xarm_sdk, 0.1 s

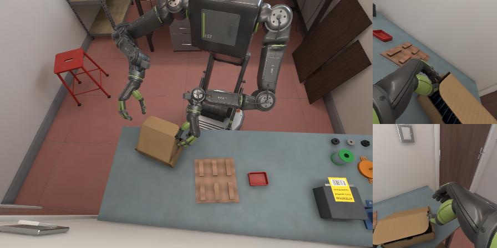R 563 -197 202, 49 48 -73, 83 -51 22, 46, tips 15 17 124, 20 77 125, 4 77 125, -13 77 122, -28 80 110. L 581 -8 100, 77 -48 -43, -51 -86 4, 3, tips 15 -35 124, 24 -53 126, 6 -52 124, -10 -42 59, -21 -41 53. Base. Camera 806 186 813, -40 -25 -88, -39 92 -8
right.set_servo_cartesian([563.1, -196.8, 202.3, 162.9, -40.4, 69.6])
right.set_gripper_position(404)
right.move_thumb(14.7, 16.5, 124.3)
right.move_index(20.5, 77.3, 125.5)
right.move_middle(3.8, 77.1, 125.4)
right.move_ring(-12.8, 77.2, 121.9)
right.move_little(-27.5, 79.6, 109.6)
left.set_servo_cartesian([580.5, -7.8, 100.3, 174.1, -64.6, -25.4])
left.set_gripper_position(27)
left.move_thumb(15.5, -34.8, 124.5)
left.move_index(24.4, -53.4, 125.7)
left.move_middle(6.1, -52.3, 124.3)
left.move_ring(-9.7, -42.2, 58.7)
left.move_little(-21.4, -41.3, 52.6)
base.move(0.0, 0.0, 0.0)

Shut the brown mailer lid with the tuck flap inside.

right.set_servo_cartesian([562.9, -156.7, 208.0, 162.1, -29.5, 81.5])
right.set_gripper_position(406)
right.move_thumb(14.8, 16.6, 124.3)
right.move_index(20.5, 77.4, 125.6)
right.move_middle(3.9, 77.0, 125.5)
right.move_ring(-12.9, 77.3, 122.0)
right.move_little(-27.7, 79.7, 109.6)
left.set_servo_cartesian([580.5, -6.6, 98.9, 174.3, -64.4, -25.7])
left.set_gripper_position(0)
left.move_thumb(14.8, -42.1, 122.3)
left.move_index(23.0, -48.3, 123.9)
left.move_middle(6.2, -52.1, 123.7)
left.move_ring(-9.8, -42.2, 58.4)
left.move_little(-21.1, -41.3, 52.6)
base.move(0.0, -0.1, 0.0)
